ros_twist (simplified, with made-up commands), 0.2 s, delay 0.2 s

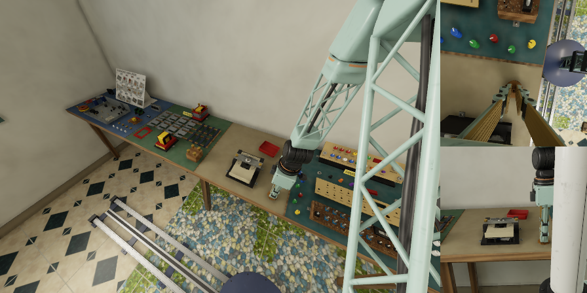R 516 170 31, 0 0 -100, -100 0 0, 13. Camera 51 248 782, 61 33 -72, 48 -88 0

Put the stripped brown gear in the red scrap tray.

twist: {linear: {x: 0.004, y: 0.002, z: 0.044}, angular: {x: 0.00, y: 0.00, z: 0.00}}
gripper: {position: 0.008}
